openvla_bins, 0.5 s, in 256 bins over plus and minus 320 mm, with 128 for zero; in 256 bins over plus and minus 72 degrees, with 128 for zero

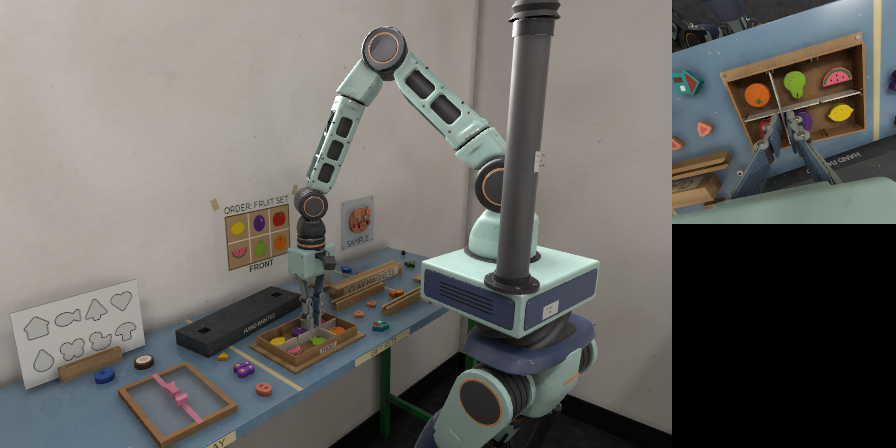R -55 226 1096, 0 97 25, -69 18 -70, 12. Base. Camera 1333, -1 -97 -25

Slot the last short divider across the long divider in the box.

130 117 126 127 125 126 22 128 128 128
